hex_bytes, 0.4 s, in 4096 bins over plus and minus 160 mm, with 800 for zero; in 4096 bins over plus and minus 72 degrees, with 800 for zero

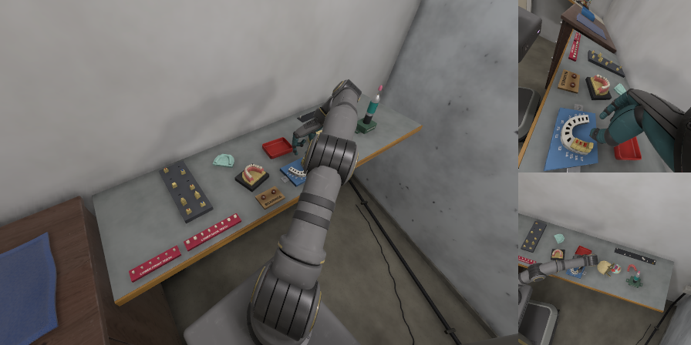R 141 520 567, -1 99 -15, -100 -1 -1, 12, tips 13 22 104, 13 57 106, 6 37 62. Base. Head -39 48. Camera 608, 0 74 67, 100 0 0

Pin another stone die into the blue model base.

842C2B4E578C7C2B44DB2800800800800800800800800800800800800800800
